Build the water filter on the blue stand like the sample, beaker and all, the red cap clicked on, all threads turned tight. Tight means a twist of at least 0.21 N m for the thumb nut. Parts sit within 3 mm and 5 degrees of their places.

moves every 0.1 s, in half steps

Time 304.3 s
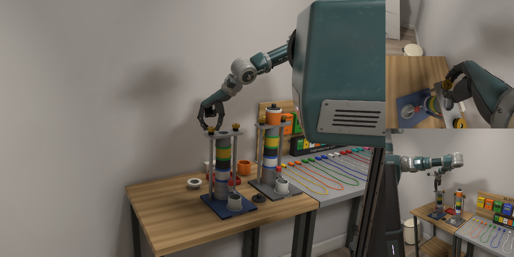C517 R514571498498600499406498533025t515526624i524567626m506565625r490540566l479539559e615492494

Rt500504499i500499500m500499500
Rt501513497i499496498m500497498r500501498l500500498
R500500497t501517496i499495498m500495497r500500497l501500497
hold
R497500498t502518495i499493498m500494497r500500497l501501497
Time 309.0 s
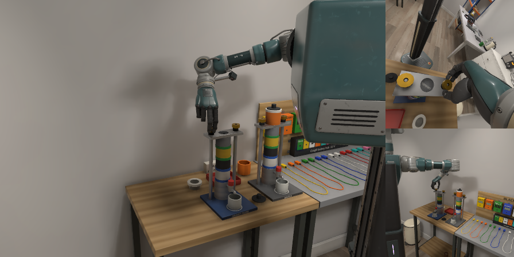C517 R514572498497600501514501401029t515524624i523568625m506569624r490543556l478542551e585504507

R502500497501382498500r500499504l500499504e422520512
R501500498501382498500i501502500m501501501r500498506l500499503
R501498498503382500500r500499505l500501504
R504500498503382500500l501499504e458502502
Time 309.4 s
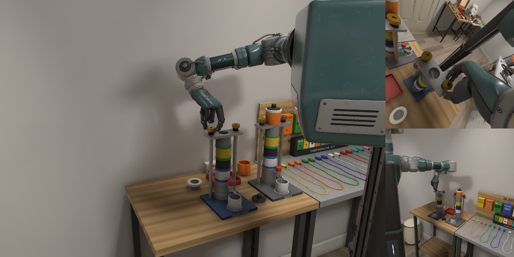C517 R514572498496600500582503442031t514524624i524570625m506570625r490541563l478540555e571508509

R504500498503382500500r500500502l501499504
R501498498501382498500r500500502
R500500497501382498500
R500500497500382500500
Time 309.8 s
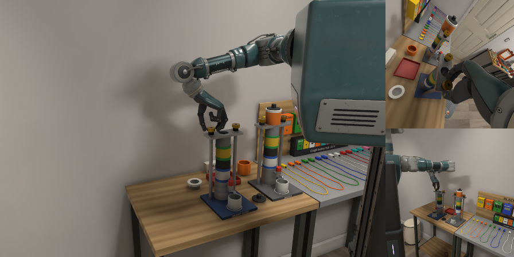C517 R514572498496600500598504521031t514524624i524570625m507570625r490541566l479539559e567508509

R502500497500382500500
R502498497500382500500
R502498497500384500500
R501498498502384501500
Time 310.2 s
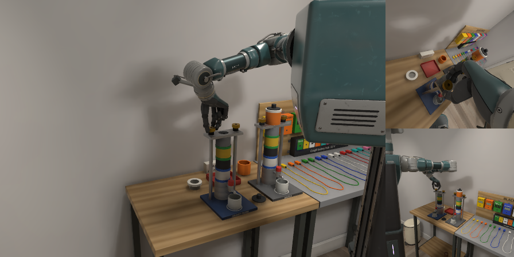C517 R514572498497600498551503586031t514524624i524570625m507570625r490541566l479539559e576507509

R500500500502382501500
R501498498502382501500
R501498498500382500500e624472462
R500498497500382500500
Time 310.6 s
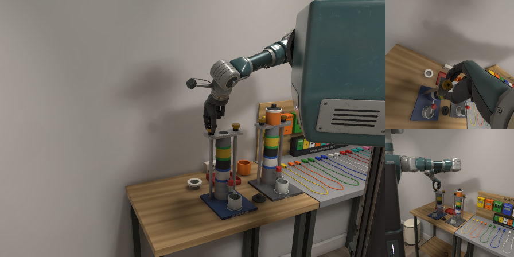C517 R514572498498600499472501596032t515524624i524570625m507570625r490541566l479539559e597502504

R500498497500386503500
R501498498500390503500e584464452
R500498500499402502500
R499498502499414502500
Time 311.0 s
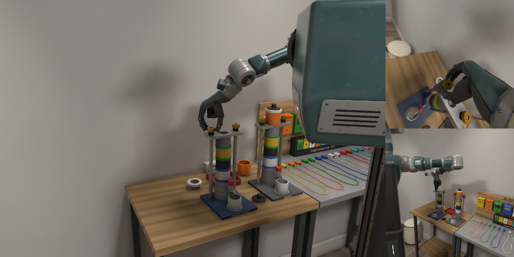C517 R515572497499600499413499550032t515524624i524570625m507570625r490541566l479539559e613495496

R496496502499442504500
hold
R498498499499494502500
hold
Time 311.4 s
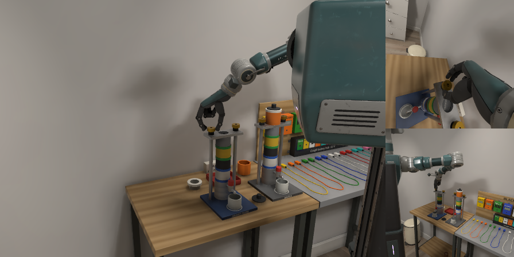C517 R514571498497600499403498526032t515524624i524570625m507570625r490541566l479539559e614491494

hold
hold
Rt500504500i500497500m500496500
R499500494t500505500i500496500m500495500
Rm500495500
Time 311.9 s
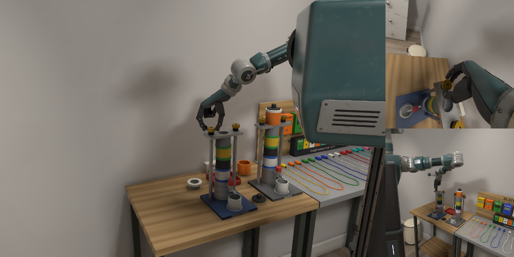C517 R514571498498600499403498526027t515526624i524568625m507567625r490541566l479539559e614490494

R499502494501500498500t500499500i500496500m500495500
Ri500496501m500495500
R498502496500506500500m500499500
R501502496500530500500t501500500i500495500
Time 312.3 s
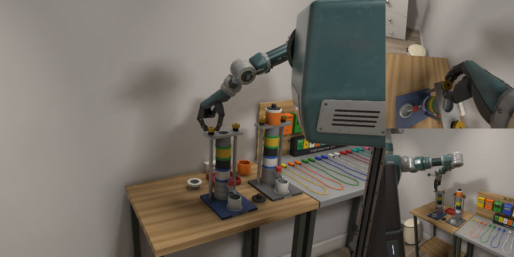C517 R514571498498600499404498527025t514524624i524564626m507563626r490541566l479539559e614491495

R502502494500558500500t502513497i499496498m500494497r500500499l500500499
R501500496500584500500t503524493i498490496m499488495r500500497l500500498e479544517
R501500498500602500500t504532488i497486494m499482492l501500497
R500498500501612498500t504530489r500500497
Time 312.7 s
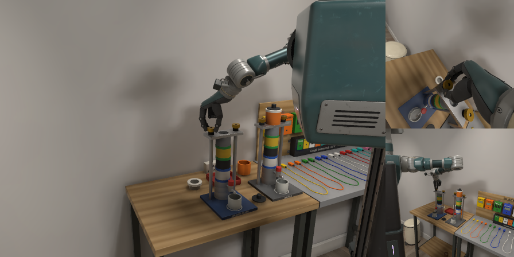C517 R514572497498600498430499571021t515528624i524563625m506564626r490541564l479539558e610498498

R500498500501614498500i498485495r500500497l501501497
R500498500501616498500t503529489i498486495
R503498500501616498500r500500497l500500498
R503498500501618498500r500500497l500500498
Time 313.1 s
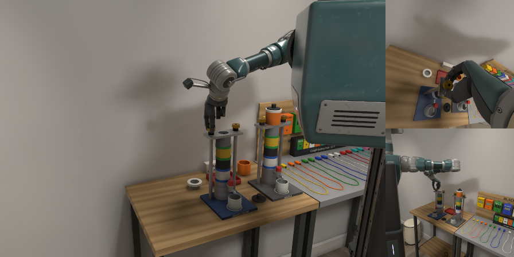C517 R514572498497600499502502600020t514527624i524562625m507563625r490541561l479540555e588504507

R503498500501618498500
R504498498500616500500t504530489i497488496r500501497l500501498e419508510
R505500497500616500500
R504500495500616500500
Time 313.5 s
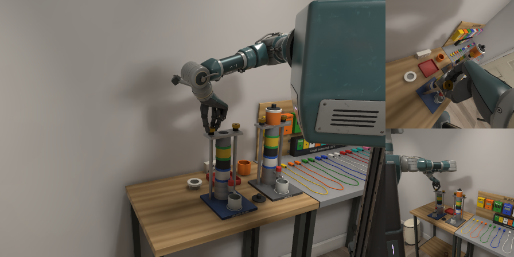C517 R514573498496600500573503568020t514527624i524562625m507564626r490541557l479540552e571507509

R504500495500616500500t504527490i498489496m498484493r499501499l500501499
R504500495500616500500t504530489i498487495m498482492
R504500495500616500500r500501499l500501499
R502498494500606500500r500501499
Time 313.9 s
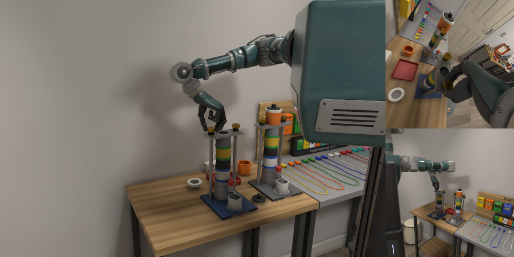C517 R515573498497600501600503493020t514527624i524562625m506563625r490542556l478541551e567508509

R502498494500592500500m500483492
R502498494500574500500t504528490i498489496m500484493
R501498496500560500500t502521494i499492498m499487495
R501498496499560502500
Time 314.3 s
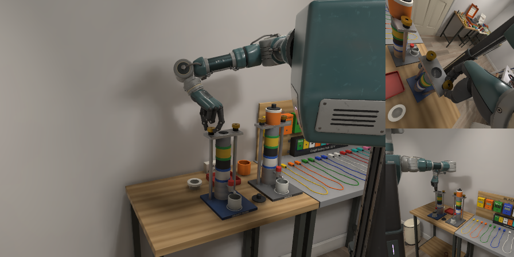C517 R515573498498600501581502442021t514527624i524562625m507563626r490543556l478542551e571508509

R501500496500566503500t502521493
R501500496502572501500t502523493i498491497m500486494
R501498496500572500500
R501498496500566500500t502521493i498492497m500487494
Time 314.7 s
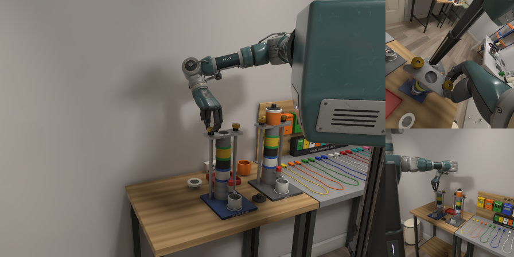C517 R515572498498600501545502411021t514527624i524562625m506563626r490543556l478542551e578506508

R501498496500556500500t503523493m499486494
R500498497502536501500t504526491i498491496m499485493
Rt505529489i498489496m499483492
Rt506530489m499482492
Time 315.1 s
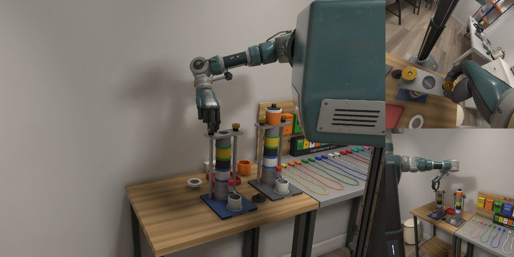C517 R515572498498600501519502402020t512527624i524561625m506564626r490543556l478542551e584505508

R498498496499500502500
Rm499482491
R498498496500500500500
hold
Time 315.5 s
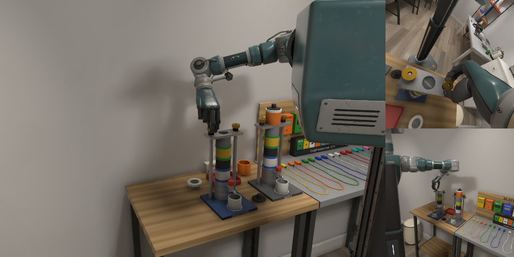C517 R515572498498600501518501402020t513527624i524561625m506563626r490543556l478542551e584505508

hold
R500498497500518500500
R498498496502536501500
R498498496502552501500
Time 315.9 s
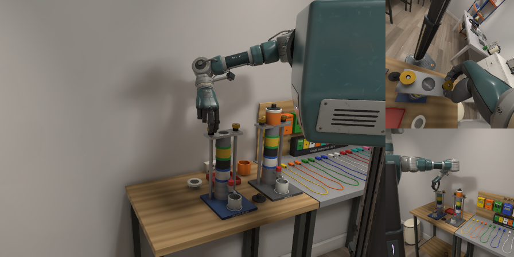C517 R515572498499600501507501400020t513527624i524561625m506563625r490543556l478542551e586504507

R498498496500560503500
R500498497499566502500e554488486
R498498496500566500500
R497498498500560500500
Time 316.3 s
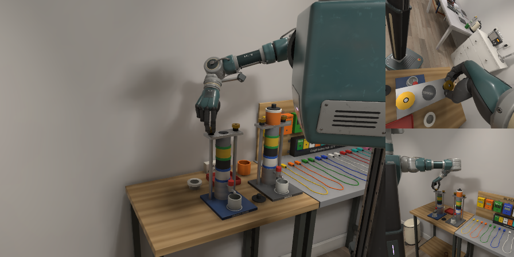C517 R515572498499600501465500407019t510528624i524560624m506564626r490543556l478542551e596502504

R496498499502550501500t509530489i498491497m499481491
R496498499502530501500
Rt512530489
R494498501502504501500
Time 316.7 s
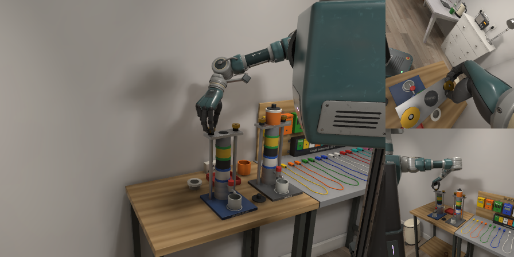C517 R515572497499600500444500417019t509528624i524559624m507565626r490543556l478542551e601500503

hold
Rt513530488i498492497m498480490
R494498501502506501500
R494498501500518500500e514502496
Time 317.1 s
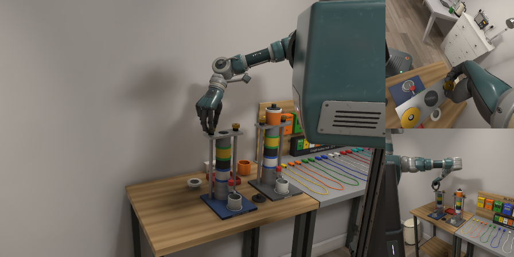C517 R515572497499600501443500418019t511528624i523559625m506564626r490543556l478542551e601499502

R494498501500528500500
R494498501502532501500
R494498501502526501500
hold
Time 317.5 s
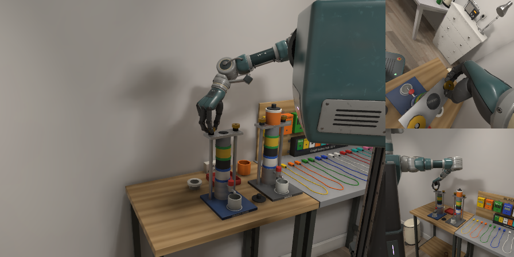C517 R515572497499600500429499429019t512528624i523559624m506565626r490543556l478542551e605499501

hold
hold
Rt506516496i499496499m500489496
Rt499500500i500499500m500499500
Rt500499500i500501500m500501500
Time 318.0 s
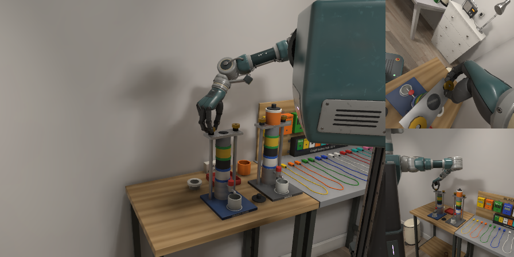C517 R515572497499600500428499430021t511527624i524560625m507565626r490543556l478542551e605498501

Rt500499500i500502500m499502500
Rt501499500i500502500m500502500
R500500500t500499500i499502500m500503500
Rt501493500i500510500m500507500r500500503l500499503
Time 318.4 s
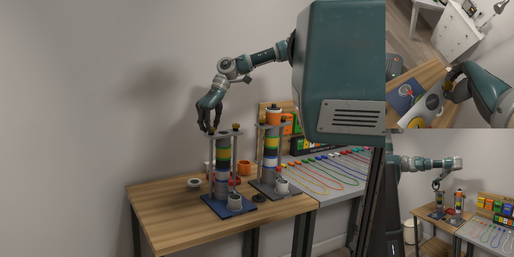C517 R514572498498600500428499431027t512524624i524564625m506568626r490543556l478542551e605498501

Rt502488500i500518499m500512499r500499504
Rt503485500i500522499m500515499r500498507l501498506
Rt502484500i500519500m500517499
Rt501487500i500513501m500514500r500501504l500500503
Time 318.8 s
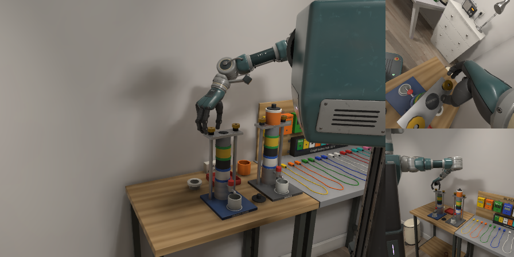C517 R514572498498600500428499431061t514509624i524586625m506584625r490541562l479539556e605498501

Rr500500502l500500502
Ri500502500r500500502l500500502
Rr500499502
hold
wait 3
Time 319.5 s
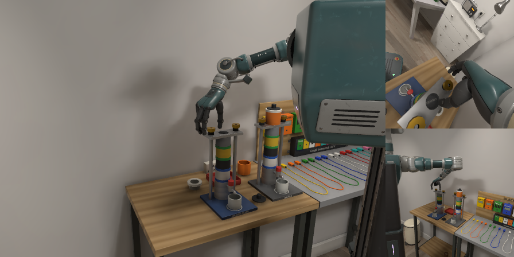C517 R514572498498600500428499431076t514501624i524592625m506593625r490541566l478539559e605498501

R503490500
R506476502
R514466508500498500500
R526464513500494500500
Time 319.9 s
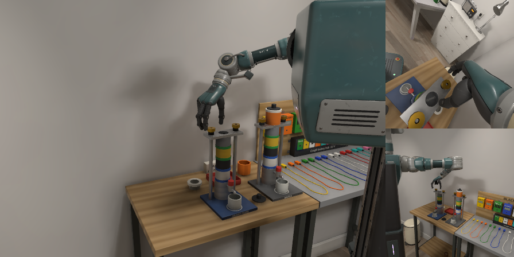C517 R516568499498600500429499430077t514501624i524592625m506593625r490541566l478539559e607498500

R542466515500482500500
R559464516500468500500e523504487
R572462516500454500500
R580460515500444500500
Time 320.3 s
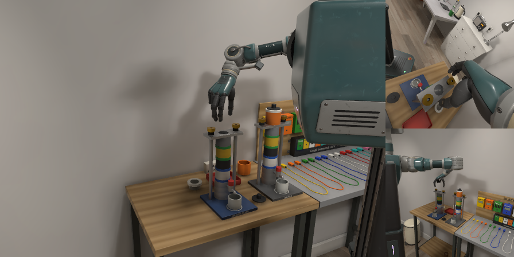C517 R528561503498600501447500415077t514501624i524592625m506593625r490541566l478539559e612498497

R577468515501440498500
R566480516501438498500
R550496517501438498500
R536508516500438497500e474512517
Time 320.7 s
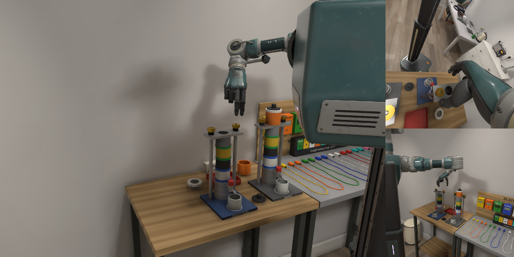C517 R541558507497600502487502401077t514501624i524592625m506593625r490541566l478539559e613497496

R526520515500438497500
R515526517498438499500
R508530522501438498500
R502530527501438498500
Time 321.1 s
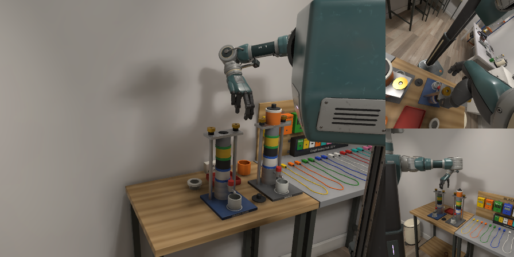C517 R544563511498600502530502405077t514501624i524592625m506593625r490541566l478539559e606499500

R499530530501438498500
R497528533500440500500
R496526535500442500500
R494526536500444500500
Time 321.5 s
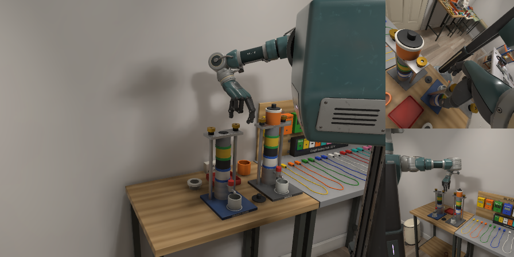C517 R543569519497600501566502425077t514501624i524592625m506593625r490541566l478539559e597500504

R492526537501444498500
R491526541503442500500
R489528543502440501500
R491528544502438501500
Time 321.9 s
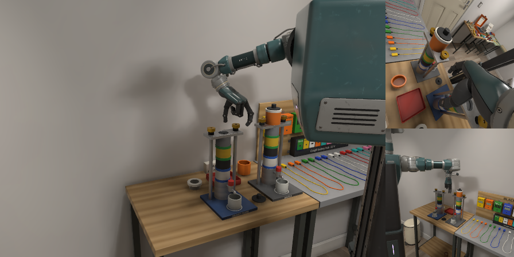C517 R541575528497600501591503458077t514501624i524592625m506593625r490541566l478539559e590503506

R490528545500440500500
R490528545500440500500
R493532545502442501500
R495536545502442501500
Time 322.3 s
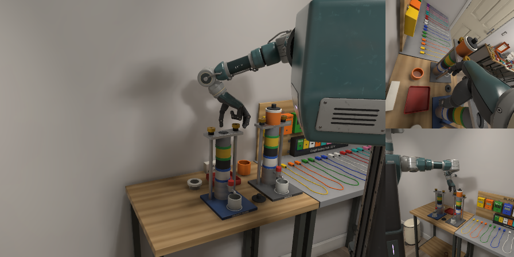C517 R538582537497600501600503498077t514501624i524592625m506593625r490541566l478539559e585504507

R500540546502444501500
R503546548501444498500
R511554547503450500500
R519564543502458501500
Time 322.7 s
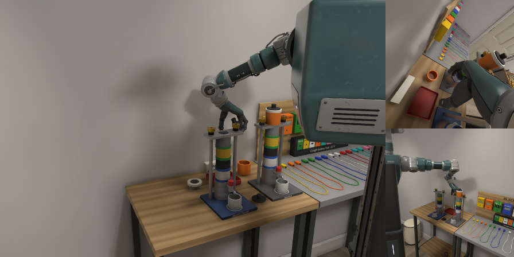C517 R539592547497600501594503535077t514501624i524592625m506593625r490541566l478539559e584506507

R533574539502470501500
R545580533502484501500
R553584526
R554584525
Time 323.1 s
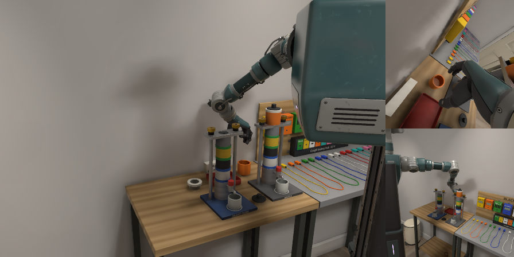C517 R547609554496600500590503544077t514501624i524592625m506593625r490541566l478539559e582508508

R550582521500500500500
R546576519
R534564512
R521546506e469528501
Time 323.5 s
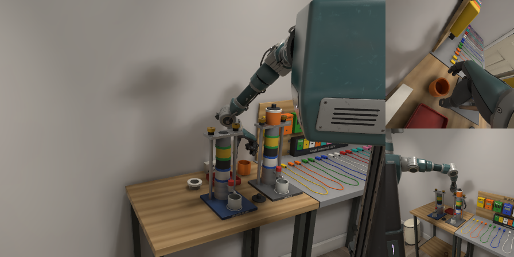C517 R555624558497600500590503544077t514501624i524592625m506593625r490541566l478539559e577514508

R510528500
hold
hold
hold
hold
